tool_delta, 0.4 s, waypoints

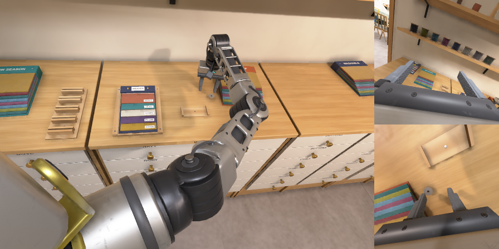R 151 569 651, 0 100 0, -100 0 7, 52. L -523 171 131, -31 7 95, 94 -14 32, 110. Base. Camera 622, 9 78 62, 99 -11 0

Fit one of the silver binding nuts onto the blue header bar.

R498487499500500547500 L500500500 B500500500
